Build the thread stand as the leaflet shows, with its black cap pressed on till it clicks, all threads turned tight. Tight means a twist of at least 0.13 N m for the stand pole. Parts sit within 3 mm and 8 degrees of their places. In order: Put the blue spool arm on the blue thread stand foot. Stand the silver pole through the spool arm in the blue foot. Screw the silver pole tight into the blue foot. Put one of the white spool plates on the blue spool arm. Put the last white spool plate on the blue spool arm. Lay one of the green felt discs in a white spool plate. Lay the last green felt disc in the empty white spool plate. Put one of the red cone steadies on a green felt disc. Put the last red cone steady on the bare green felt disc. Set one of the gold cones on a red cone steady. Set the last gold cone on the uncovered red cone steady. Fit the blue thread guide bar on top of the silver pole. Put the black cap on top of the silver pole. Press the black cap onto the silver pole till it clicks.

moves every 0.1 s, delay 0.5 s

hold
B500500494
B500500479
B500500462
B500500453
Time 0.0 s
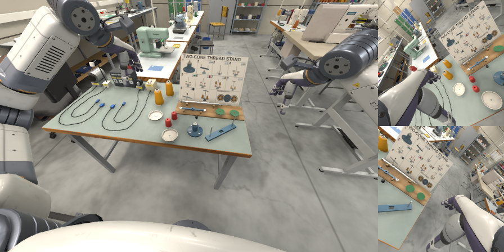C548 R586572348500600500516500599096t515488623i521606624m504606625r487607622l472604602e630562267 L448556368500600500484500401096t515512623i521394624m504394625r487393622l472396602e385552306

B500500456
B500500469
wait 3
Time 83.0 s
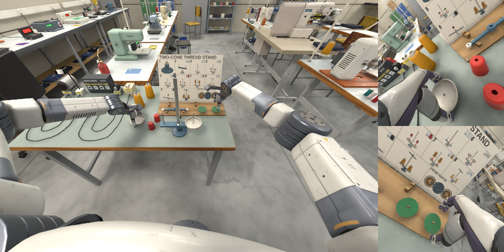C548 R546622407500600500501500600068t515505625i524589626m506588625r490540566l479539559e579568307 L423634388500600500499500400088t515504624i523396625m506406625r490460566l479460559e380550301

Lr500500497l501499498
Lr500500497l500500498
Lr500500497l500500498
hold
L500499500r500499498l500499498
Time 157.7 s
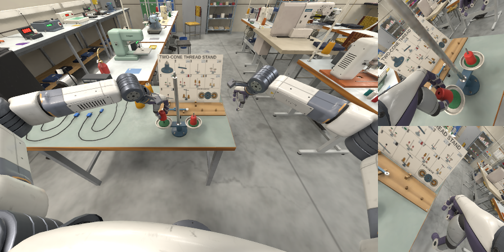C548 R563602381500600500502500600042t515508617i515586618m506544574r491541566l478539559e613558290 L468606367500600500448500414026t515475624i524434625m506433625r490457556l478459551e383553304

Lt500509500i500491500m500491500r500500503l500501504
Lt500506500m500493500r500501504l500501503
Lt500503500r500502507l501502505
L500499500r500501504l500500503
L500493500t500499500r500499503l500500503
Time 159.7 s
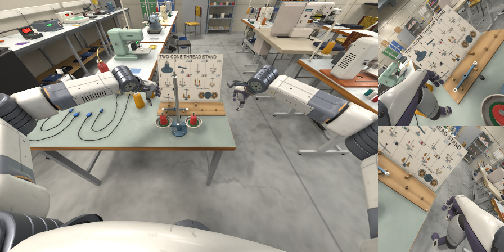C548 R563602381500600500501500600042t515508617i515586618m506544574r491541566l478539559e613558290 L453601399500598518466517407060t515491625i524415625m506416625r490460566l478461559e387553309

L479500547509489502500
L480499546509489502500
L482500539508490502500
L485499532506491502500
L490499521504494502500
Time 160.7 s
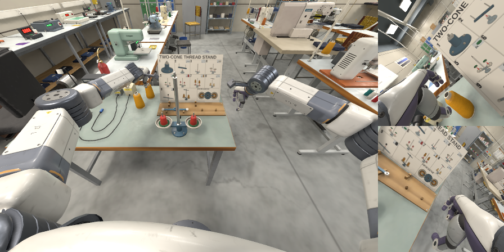C548 R563602381500600500502500600042t515508617i515586618m506544574r491541566l478539559e613558290 L433602444485590541496541409061t515491625i524415625m506416625r490460566l479461559e413559324

hold
hold
hold
L501507500
L502515500
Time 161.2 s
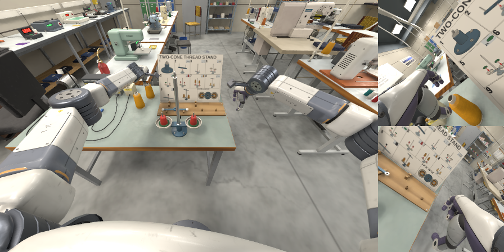C548 R563602381500600500501500600042t515508617i515586618m506544574r491541566l478539559e613558290 L431602448483589543499543410061t515491625i524415625m506416625r490460566l479461559e418560326

L502523501
L501526501
L500526500
L500522500t500495500i500505500m500505500
L500514500
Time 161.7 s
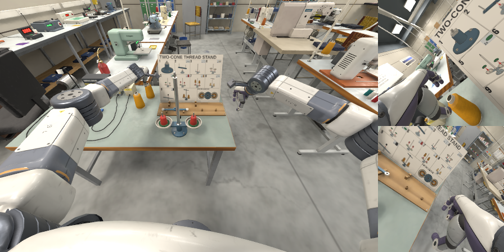C548 R563602381500600500501500600042t515508617i515586618m506544574r491541566l478539559e613558290 L431604448483589543499543410061t515491625i524415625m506416625r490460566l479461559e418561326

L500507500t500495500i500505500m500505500
L500502500t500496500i500505500m500505500
Lt500501500i500505500m500505500
Li500505500m500501500
Lt501497500i500501500m500502500
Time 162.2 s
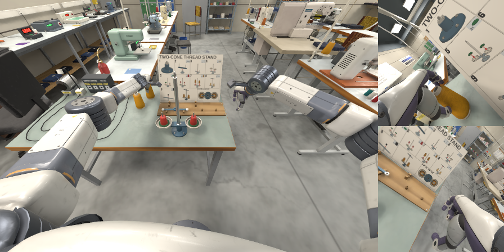C548 R563602381500600500502500600042t515508617i515586618m506544574r491541566l478539559e613558290 L432617448483589543499543410053t515488625i524419625m506419626r490460566l479461559e423568326

Lt501490499i499502500m500503499r500500498l500500499
Lt501484498i499504499m500506498r500500497l501500497
Li499506499m500507498
Lt501485498i499508499m500509498r500500497l501499497
Lr500500497
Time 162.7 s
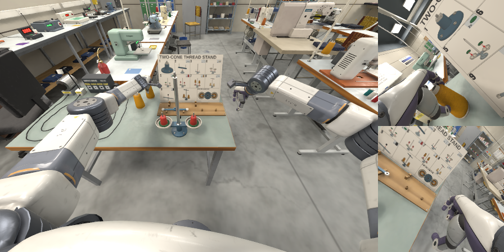C548 R563602381500600500501500600042t515508617i515586618m506544574r491541566l478539559e613558290 L432617448483589543499543410049t514487625i524424626m506423626r490460566l479461559e423568326

Ll500500498
Lr500500497l500500498
hold
Li500507499r500499497l500499498
hold
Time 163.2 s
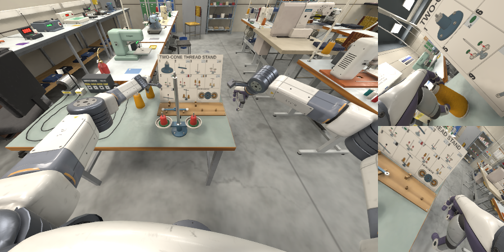C548 R563602381500600500501500600042t515508617i515586618m506544574r491541566l478539559e613558290 L432617448483589543499543410045t514484624i523424625m506424625r490460562l479460556e423568326

hold
L500494500t502484498r500499499l500499499
L500486500
L501473498e486483498
L503463494r500499499
L508454489
L513452483500501500500
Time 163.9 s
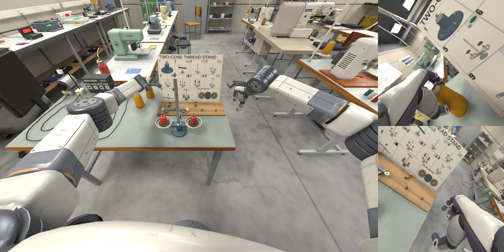C548 R563602381500600500501500600042t515508617i515586618m506544574r491541566l478539559e613558290 L432617448483589542499543410045t514485624i524425625m507424625r490459558l478459552e423568326

L517453478
L520457474e478478491
L524459471
L526462470500501500500
L529465470
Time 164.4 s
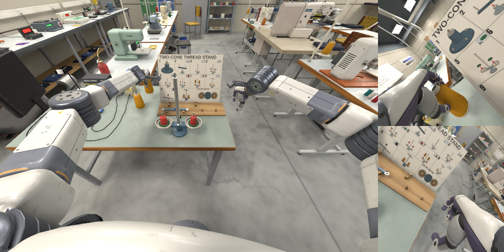C548 R563603381500600500501500600042t515508617i515586618m506544574r491541566l478539559e613558290 L434600445483589543499543410045t515484625i524425625m507425625r490458556l478459551e412558324

L532468470
L536471471499501499500t500484497m500507498r499499499e502484500
L539475472e507485503
L544479474e513488506
L547484476e519490509
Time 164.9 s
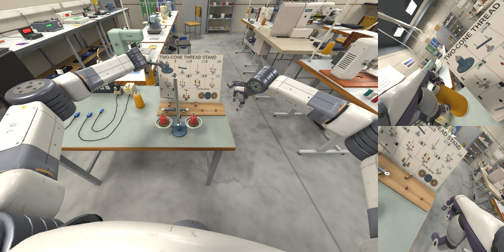C548 R563603381500600500501500600042t515508617i515586618m506544574r491541566l478539559e613558290 L446578430483588544497544410045t515484625i524425625m507425625r490458556l478459551e403549320

L548489475e521491509
L547492473e522492509
L545495469e523494509
L543498466e522495508
L541503464e521497507
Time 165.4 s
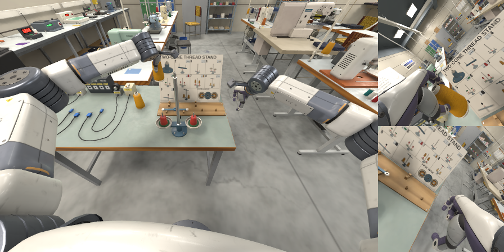C548 R563603381500600500501500600042t515508617i515586618m506544574r491541566l478539559e613558290 L466565415484589544497544410045t515484624i524425625m507424625r489457556l478458551e408542322

L539508463e522499507
L535514461e523502507
L531518460e521504506
L525523459e518506505
L520525459500499501500
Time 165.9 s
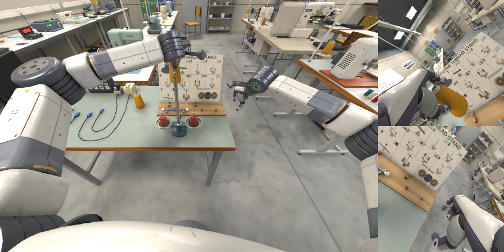C548 R563603381500600500501500600042t515508617i515586618m506544574r491541566l478539559e613558290 L489562399484589544497544410045t515484624i524425625m507424625r489457556l478458551e419539326

L512524464
L507521471499499500500
L502514481499499500500
L501508488500499500500
L500504494
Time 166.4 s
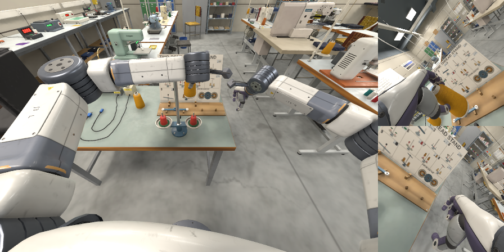C548 R563603381500600500501500600042t515508617i515586618m506544574r491541566l478539559e613558290 L505571378484589544497544410045t515484624i524425625m507424625r489457556l478458551e429542329

L500502497
hold
L500500500499500500500
hold
hold
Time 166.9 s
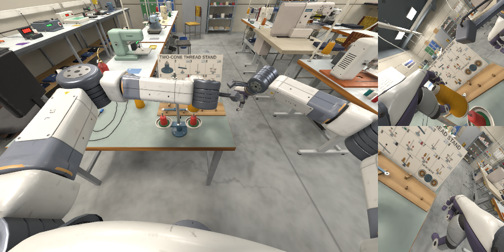C548 R563602381500600500501500600042t515508617i515586618m506544574r491541566l478539559e613558290 L508579366483588544499544410045t515484624i524425625m507424625r489457556l478458551e432546330

hold
L500500500499500500500
L499502501498500499500
L499507501
L500513500
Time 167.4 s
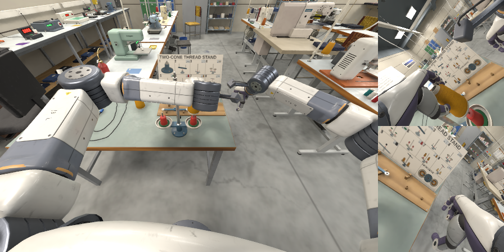C548 R563603381500600500501500600042t515508617i515586618m506544574r491541566l478539559e613558290 L507580366483589543499543410045t515484624i524425625m507424625r489457556l478458551e432546330

L501521499e501510501
Re500500500 L501528499e501512501
L500531499e501513500
L499529500
L500521501
L500517500t501488498i499505499m500505499
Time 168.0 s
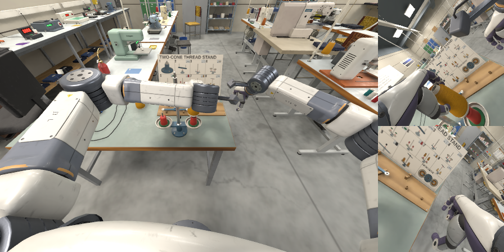C548 R563603381500600500502500600042t515508617i515586618m506544574r491541566l478539559e613558290 L507586366484590541499541409045t515484624i524425625m507424625r489457556l478458551e432550330

L500510499t500496500i500502500m500502500
L500505499t500501500i500499500m500499500
L500502500t500503500i500497500m500497500
Lt500504500i500495500m500495500
Lt500505500i500493500m500493500r500502504l500501502
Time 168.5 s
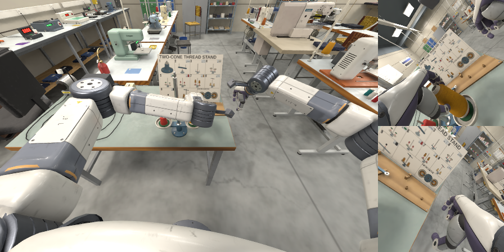C548 R563602381500600500501500600042t515508617i515586618m506544574r491541566l478539559e613558290 L507598366484590541499542409045t515485624i524425625m507424625r489457556l478458551e432555330

Lt500503500m500495500r500501504l501502506
L500499500t501501500r500502507l500501504
L500493500t501499500
L500485500i499500500r500499503l500500502
Re500500500 L500473500r500500502e499484500
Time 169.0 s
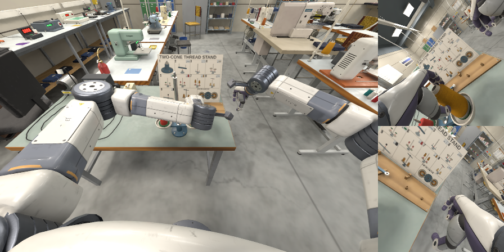C548 R563602381500600500501500600042t515508617i515586618m506544574r491541566l478539559e613558290 L507600366484590541499542409055t514490625i524419625m507419625r490458557l478459552e432556330

Re500499500 L499464504499500500500r500500502e498478500
L496459516498500500500l501500501e495478499
Re500501500 L493460529497500499500t500501500i500499500m500499500r500500501l501500501e491481498
L489463539496500498500e490482497
L486468543495500498500l500500501e488484496
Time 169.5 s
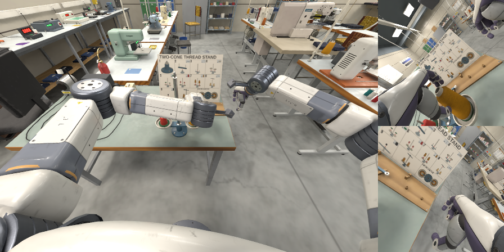C548 R563602381500600500501500600042t515508617i515586618m506544574r491541566l478539559e613558290 L507594366484590541499542409058t515490624i524416625m507416625r490459564l478460557e432553330

L481472545495500497500t500501500
L476479544495500497500l500501501
L467491540494500497500
L460502536494501497500
L453511529494501497500l501500500e472506492
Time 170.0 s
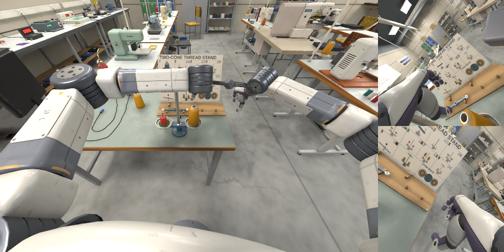C548 R563603381500600500501500600042t515508617i515586618m506544574r491541566l478539559e613559290 L503574381485592535500536407060t515490624i523416625m507416625r490459566l478460559e428543329

L451515523494502497500e468508489
L451517517494502497500e469509488
L450519514494502498500
L451521513494501498500
L452523513494500498500
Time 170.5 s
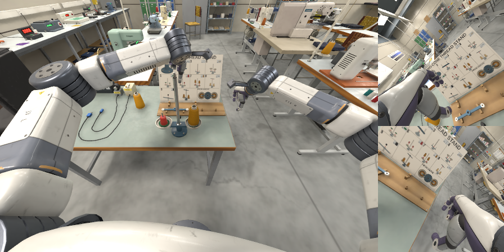C548 R563603381500600500501500600042t515508617i515586618m506544574r491541566l478539559e613559290 L486571401490596524501524403060t515491624i523416625m507416625r490460566l478461560e417543326

L452524514495500497500
L452524514495500498500e483509490
L451525514495500498500e487507492
L453524515496500498500e491508494
L453525515496500498500e494508496
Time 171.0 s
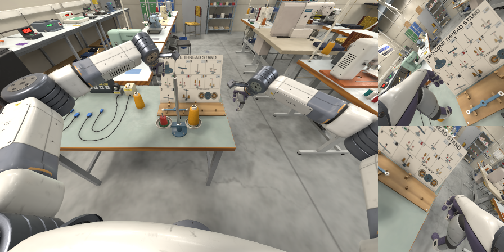C548 R563603381500600500501500600042t515508617i515586618m506544574r491541566l478539559e613559290 L460582409494599513499513401060t515491624i523416625m507416625r490460566l479461559e403549320

L454523514496500499500
L459519512497500499500
L468514509498500499500
L478510505
L487506503499500500500
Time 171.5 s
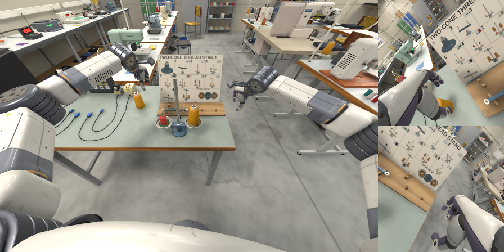C548 R563602381500600500502500600042t515508617i515586618m506544574r491541566l478539559e613559290 L435594416499600504499504400060t515491624i523416625m507416625r490460566l479461559e397553316

L494503502
L498501501
hold
hold
L500500500
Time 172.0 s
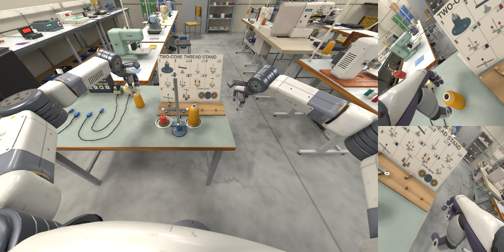C548 R563602381500600500501500600042t515508617i515586618m506544574r491541566l478539559e613558290 L420601421500600500499500400060t515491624i523416625m507416625r490460566l479461559e398556316

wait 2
L501507501
L501514501
L501523500
L500527500
L500527500
L500522500t500495500i500505500m500505500
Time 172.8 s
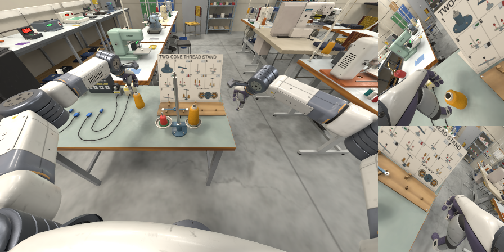C548 R563602381500600500501500600042t515508617i515586618m506544574r491541566l478539559e613558290 L419601421500600500499500400060t515491624i523416625m507416625r490460566l479461559e398556317

L500514500
L500507500i500505500m500505500
Lt500496500i500505500m500505500
Lt500496500i500505500m500505500
Lt500496500i500505500m500505500
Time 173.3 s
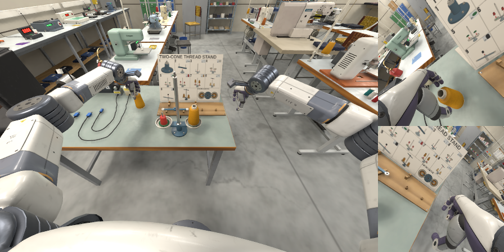C548 R563602381500600500501500600042t515508617i515586618m506544574r491541566l478539559e613558290 L419612421500600500499500400060t515491624i523416625m507416625r490460566l479461559e399561317

Lt500496500i500505500m500505500
Lt500499500i500501500m500501500
L500500500t500494499i500502499m499502499l500500499
Lt500488498i500504499m499504498r500500497l500500497
Lt501485497i499507499m500507498l501500497
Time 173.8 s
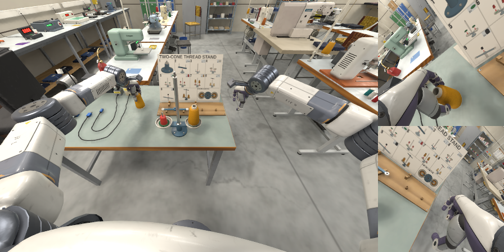C548 R563602381500600500501500600042t515508617i515586618m506544574r491541566l478539559e613558290 L420616421500600500499500400044t515484625i523424625m507424625r490460566l479461559e399563317

L500499500t501487498r500500497
L500493500t501486498i499509499m500508498r500500497l501499498
L502486498l501499498
L509480491r500500497l500500498e490489494
L518477483i499507498r500499497l500500498e485487490
